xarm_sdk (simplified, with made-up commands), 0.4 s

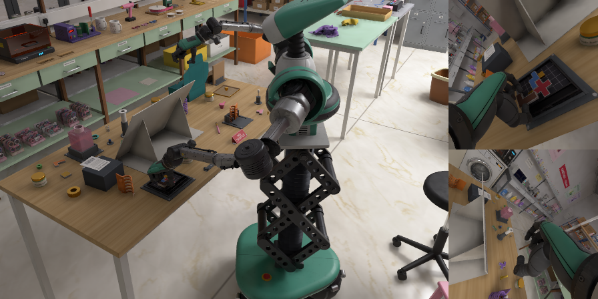R 498 -283 340, 32 -4 -94, 84 47 27, 24, tips 16 20 106, 17 74 108, 6 43 74, -10 40 66, -22 39 60. L 512 221 37, -1 0 -100, -87 50 1, 17, tips 17 -24 107, 17 -68 108, 6 -45 63, -10 -43 56, -22 -42 50. Base. Camera 186 1487 1004, 6 -84 -53, -100 -7 0
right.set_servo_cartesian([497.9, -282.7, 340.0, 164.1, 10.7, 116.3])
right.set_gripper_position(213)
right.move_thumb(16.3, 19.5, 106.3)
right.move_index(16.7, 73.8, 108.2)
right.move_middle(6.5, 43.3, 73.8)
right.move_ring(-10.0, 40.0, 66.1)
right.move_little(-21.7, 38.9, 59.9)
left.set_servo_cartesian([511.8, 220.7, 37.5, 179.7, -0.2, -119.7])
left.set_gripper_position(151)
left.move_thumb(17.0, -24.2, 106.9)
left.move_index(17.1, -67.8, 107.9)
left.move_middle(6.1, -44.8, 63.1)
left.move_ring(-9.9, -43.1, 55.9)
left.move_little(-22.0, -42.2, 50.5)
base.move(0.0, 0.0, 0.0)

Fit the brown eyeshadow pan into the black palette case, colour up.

right.set_servo_cartesian([497.8, -282.8, 340.0, 164.1, 10.7, 116.3])
right.set_gripper_position(217)
right.move_thumb(16.5, 19.1, 106.3)
right.move_middle(6.5, 43.3, 74.0)
right.move_little(-21.5, 38.9, 60.0)
left.set_servo_cartesian([511.8, 216.8, 29.0, 178.3, -0.2, -120.9])
left.set_gripper_position(18)
left.move_thumb(16.6, -31.2, 104.0)
left.move_index(19.2, -58.9, 104.4)
left.move_middle(6.1, -44.9, 63.1)
left.move_ring(-10.0, -43.4, 55.9)
left.move_little(-21.6, -42.2, 50.4)
base.move(-0.1, 0.0, 0.0)
